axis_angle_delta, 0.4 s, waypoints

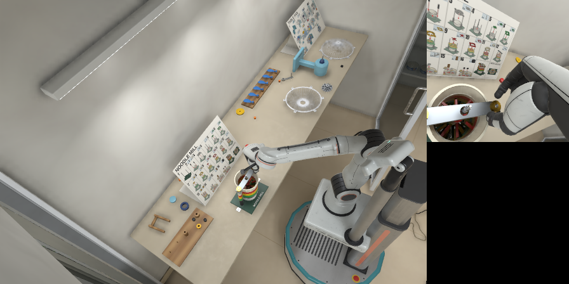R 503 125 200, 0 -1 -100, 78 -62 1, 20, tips 20 37 176, 21 94 178, 9 62 95, -14 57 86, -31 56 77. Base. Camera 88 814 1527, 41 -44 -80, -85 -50 -16

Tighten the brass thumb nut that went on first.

position: -0.1 0.2 -0.1; rotation: 0.02 0.03 1.00 20.5; gripper: 2.1; thumb: 0.3 -0.1 0.1; index: 0.0 0.0 0.0; middle: 0.0 -0.1 0.8; ring: 0.0 0.0 0.4; little: 0.0 0.1 0.5
base: 0.0 0.0 0.0
